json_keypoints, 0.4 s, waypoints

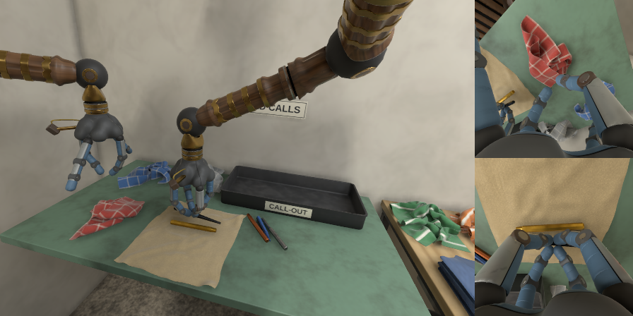R 540 81 53, -1 0 -100, 71 70 -1, 10, tips 0 -15 176, 15 -3 176, -3 14 176, -15 2 176. L 509 360 158, 0 -1 -100, -18 98 0, 18, tips 0 19 179, 146 0 158, 0 -19 179, -143 0 160. Base. Camera -42 -196 485, 90 22 -36, 26 -96 6
{"right": {"points": [540.8, 80.9, 172.7, 529.4, 70.2, 52.7, 550.9, 91.3, 52.6], "thumb": [0.0, -15.4, 176.0], "index": [15.0, -2.9, 175.7], "middle": [-2.9, 14.3, 175.8], "ring": [-15.1, 2.3, 176.2]}, "left": {"points": [509.0, 360.4, 277.9, 505.2, 378.3, 157.8, 511.9, 341.3, 158.0], "thumb": [0.0, 18.7, 178.9], "index": [145.8, -0.1, 157.6], "middle": [-0.1, -18.5, 178.5], "ring": [-143.3, 0.1, 160.0]}, "base": [0.0, 0.0, 0.000]}

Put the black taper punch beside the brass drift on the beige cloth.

{"right": {"points": [540.5, 83.7, 167.8, 533.2, 77.6, 47.8, 547.5, 92.0, 47.9], "thumb": [0.0, -11.2, 173.6], "index": [6.5, 0.3, 170.5], "middle": [0.0, 6.3, 171.5], "ring": [-5.9, 0.2, 170.6]}, "left": {"points": [509.1, 360.2, 278.0, 505.3, 378.3, 157.9, 512.0, 341.0, 158.0], "thumb": [0.0, 17.8, 178.0], "index": [145.5, -0.2, 157.8], "middle": [0.0, -18.9, 178.7], "ring": [-146.5, 0.1, 156.9]}, "base": [0.0, 0.1, 0.000]}
